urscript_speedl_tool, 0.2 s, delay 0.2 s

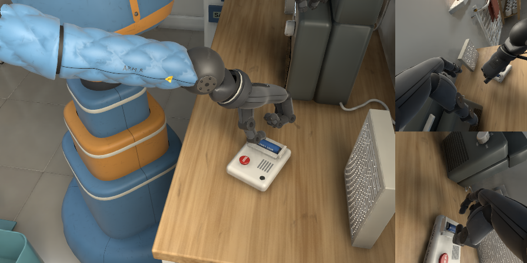R 126 515 492, 30 93 -22, 78 -11 61, 13, tips 18 26 108, 26 67 109, 6 44 74, -13 40 67. L 141 296 628, 0 100 0, -56 0 83, 96, tips 17 13 122, 29 -106 123, 6 -107 125, -18 -107 121. Camera 562, -2 72 70, 100 3 0

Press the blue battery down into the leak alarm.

speedl(in_tool([0.025, -0.029, -0.184, 0.00, 0.00, 0.00]), a=5) # right
rq_move(172) # right
set_thumb([0.000, 0.000, 0.000]) # right
set_index([0.000, 0.000, 0.000]) # right
set_middle([0.000, 0.000, 0.000]) # right
set_ring([0.000, 0.000, 0.000]) # right
speedl(in_tool([0.001, 0.001, -0.001, 0.00, 0.00, 0.00]), a=5) # left
rq_move(0) # left
set_thumb([0.000, 0.000, 0.000]) # left
set_index([0.000, 0.000, 0.000]) # left
set_middle([0.000, 0.000, 0.000]) # left
set_ring([0.000, 0.000, 0.000]) # left
